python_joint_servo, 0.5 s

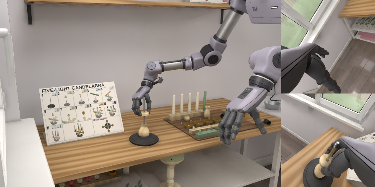R joints 11 21 70 56 -62 -38, 481 -335 155, -15 25 -96, 90 44 -2, 40, tips 15 19 124, 23 74 125, 5 74 124, -12 43 56, -28 40 51. L joints -22 10 132 0 -82 0, 317 326 304, -15 17 -97, -99 4 16, 96, tips 15 12 123, 26 -105 124, 5 -106 125, -16 -106 122, -40 -102 103. Torso joints 790. Base. Camera 735 995 618, -17 -95 -26, -98 17 0
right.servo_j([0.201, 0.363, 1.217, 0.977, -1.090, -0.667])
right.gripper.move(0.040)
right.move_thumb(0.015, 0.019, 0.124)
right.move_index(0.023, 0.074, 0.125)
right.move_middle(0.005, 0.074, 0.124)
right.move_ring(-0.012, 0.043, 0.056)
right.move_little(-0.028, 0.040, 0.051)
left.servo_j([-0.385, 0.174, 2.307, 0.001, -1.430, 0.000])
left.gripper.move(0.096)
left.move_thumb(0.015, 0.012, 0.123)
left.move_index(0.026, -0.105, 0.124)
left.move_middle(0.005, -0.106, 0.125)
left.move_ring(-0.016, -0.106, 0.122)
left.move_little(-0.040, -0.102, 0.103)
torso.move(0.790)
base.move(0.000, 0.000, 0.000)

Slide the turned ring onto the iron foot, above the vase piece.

right.servo_j([0.291, 0.323, 0.949, 1.016, -0.994, -0.849])
right.gripper.move(0.025)
right.move_thumb(0.017, 0.043, 0.118)
right.move_index(0.022, 0.060, 0.123)
right.move_middle(0.005, 0.064, 0.122)
left.servo_j([-0.386, 0.176, 2.307, 0.003, -1.430, 0.002])
